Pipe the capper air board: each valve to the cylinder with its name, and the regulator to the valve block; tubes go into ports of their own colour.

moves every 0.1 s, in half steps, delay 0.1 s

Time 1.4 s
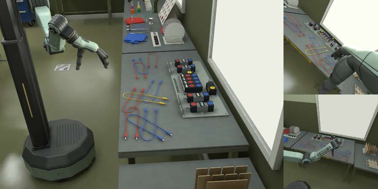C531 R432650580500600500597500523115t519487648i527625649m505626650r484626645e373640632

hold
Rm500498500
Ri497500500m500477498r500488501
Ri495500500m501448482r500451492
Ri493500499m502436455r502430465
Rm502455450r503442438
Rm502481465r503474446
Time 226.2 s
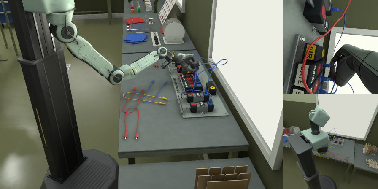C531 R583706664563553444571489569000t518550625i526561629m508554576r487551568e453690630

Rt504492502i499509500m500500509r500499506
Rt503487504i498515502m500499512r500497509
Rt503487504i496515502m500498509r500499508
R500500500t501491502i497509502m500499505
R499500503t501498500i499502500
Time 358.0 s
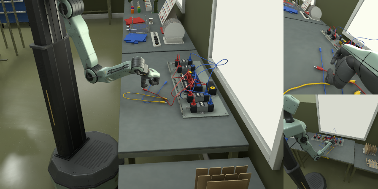C531 R503716637484596524576497565009t522536629i523577631m508552590r487549580e423692641

R504518507503500510500
hold
hold
R500500500498500501500
hold
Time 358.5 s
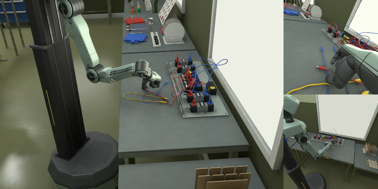C531 R504718638479595525576500565009t522536629i523577631m508552590r487549580e425692641

R500500500500500500500
hold
R492510506
R477528525
R472538532
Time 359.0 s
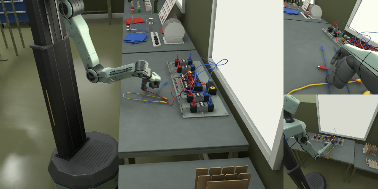C531 R501721640479595525576500565009t522536629i523577631m508552590r487549580e422693643

R481532521
R493520508
hold
R500502500
Ri500499500
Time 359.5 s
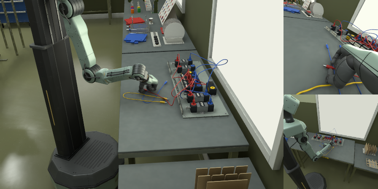C531 R499726643479595525576500565009t522536629i523577631m508552590r487549580e418694646

Rt500504500i500495500
R500500500
Ri501495500
Ri501495500
Rt500501500i500495500
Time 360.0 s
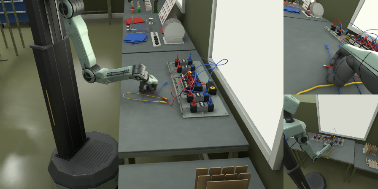C531 R499726643479595525576500565003t522540629i524571631m508552590r487549580e418694646

Rt500502500i500495500
Rt500504500i500495500
Rt500504500i500495500
Rt500501499i500498498
Rt501503497i501496496m500500497r500500498
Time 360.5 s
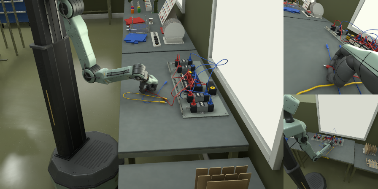C531 R499726643479595525576500565000t522542630i524567632m508552590r487549580e418694646

Rt501505496i501494495m500499496r500500496
Rt501506497i501494497m500500496
R500492500m500500496r500500497
R498486501m500500496r500500497
R488488513m500500496r500500497
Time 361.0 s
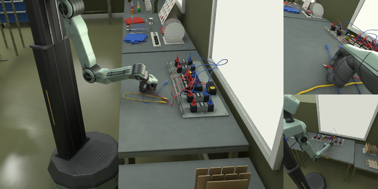C531 R499725643479595525576500565000t522541628i525567631m508552584r487549575e418694646

R476494523m500500496r500500497
R479506520m500500496r500501497
R492518506
R500520500m500501497r500501497
R502514499t500505498i501495497
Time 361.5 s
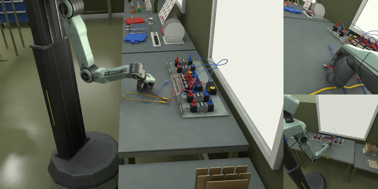C531 R495726647479595525576500565000t522541628i525566631m508552578r487550571e414695648

R500508500t500502499i500498499m500500501r500499500
Rt500500501i500501501r500499502
Rt500499501r500500502
Rt500498500i500502500
Rt500498500
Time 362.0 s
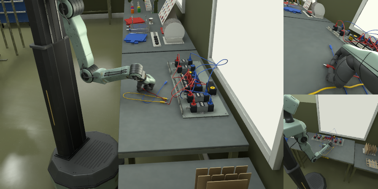C531 R495727647479595525576500565000t523540628i525568631m508552579r487550571e414695648

Rt499496500i499503500
Rt499496501i499504501
Rt499496501i499504501
Rt500496501
Rt500499501i500500501m500500511r500499509
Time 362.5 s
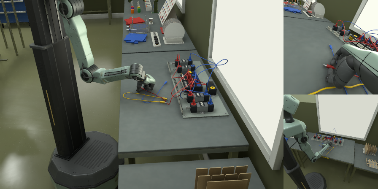C531 R495727647479595525576500565005t522537628i524571630m508552579r487550571e413695648

Rt500503501i501496500
hold
Rt500504501i501495500
Rt500504500i500498500
Rt500501500i500499499r500500499
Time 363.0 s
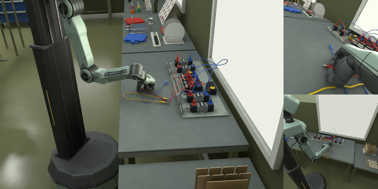C531 R495727647479595525576500565001t523540628i525567631m508552589r487549580e413695648

Rt500502499i500497498m500500497r500500497
Rt500504498i501495497m500499496r500500496
hold
R502496499t500505499i501494498m500500496r500500497
R503488496m500500496r500500497
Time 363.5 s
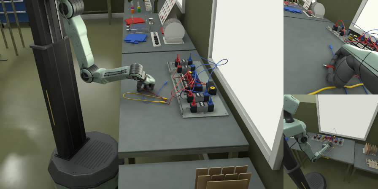C531 R495727647479595525576500565000t523540628i525566630m508552586r487549576e413695648

R507478492t500504499i500496499m500500496r500500497
R512472487t500502499i500498499m500500496r500500497
R513470482m500501497r500501497
R515474481
R512484487m500501500r500501500
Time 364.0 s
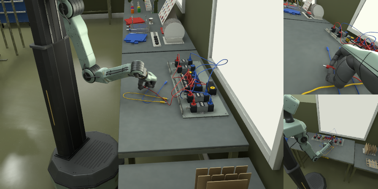C531 R498721643479595525576500564000t522540629i525566631m508552579r487550571e417694646

hold
hold
hold
R504474498500502496500t501504498i501497498m500500501
R509442495497502490500t501506497i501495497
R513414495493500481500t501508497i501494496m500500498r500501498
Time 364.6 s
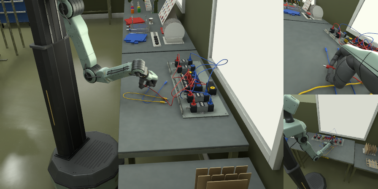C531 R499717642480595525577499564001t522540628i525566631m508553580r487550571e420693644

R515398495486500473500r500501497
R520392490485500470500t501509497i501492497m500501497
R523392488482500469500t501510496i502491496m500501498r500500498
R529394483480502470500t501511495i502489494
R536398482479502468500t502513494i503488493m500500499
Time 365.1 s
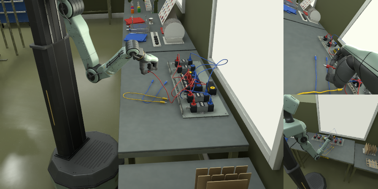C531 R505690639505599512575488565000t522541629i525565631m508554577r487551568e425691641

R546406490479502468500t502515493i503487492
R557418507479502468500t502516492i501486491r499501500
R567448538480504470500t503516491
R569482570480504470500
R566508590483504471500
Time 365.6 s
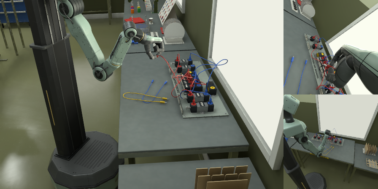C531 R520667639534594492572479566000t522541628i525565631m508554576r486552568e436687640

R560524595484504472500
R557530594482504473500
R557534594481504476500
R558534596481504480500
R558536596481504485500
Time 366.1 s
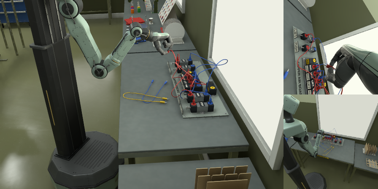C531 R539671664554580475570474567000t522541628i525565631m508554576r486552568e429691656

R560536595482504487500
R562536594481504489500
R560542591481502494500
R556552588483500497500
R545572571484500499500
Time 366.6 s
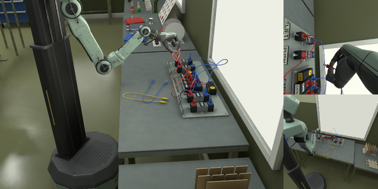C531 R556680689560569459570480568000t522541628i525565631m508554576r486552568e433689667

R533588551483500502500
R516586528488498506500
R504572507494498505500
R499550498498500505500
R499530498t503514493i503487492r500500499
